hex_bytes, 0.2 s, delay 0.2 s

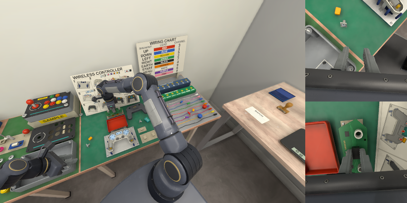R -287 681 518, 0 100 0, -37 0 93, 15. L -412 634 170, 25 86 43, 87 -1 -50, 30. Base. Camera 1528, 0 75 66, 100 0 0

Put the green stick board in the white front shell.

7FD7EC716800800800E9D800800800800800800B9E800800800
